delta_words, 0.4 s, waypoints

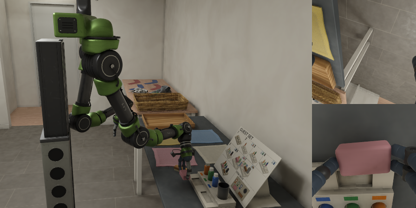R 179 762 1305, 0 100 0, -24 0 97, 65, tips 0 -41 145, 12 41 146, -12 41 147. L -194 684 1699, 22 88 43, -92 33 -21, 126, tips 0 75 145, 12 -74 147, -12 -74 147. Base. Camera 1632, 1 28 96, 100 -3 0

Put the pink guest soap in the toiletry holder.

R right 61 up 1 near 8 cw 3 close 15t500514498i500488499m500488499 L right 0 tipaway 0
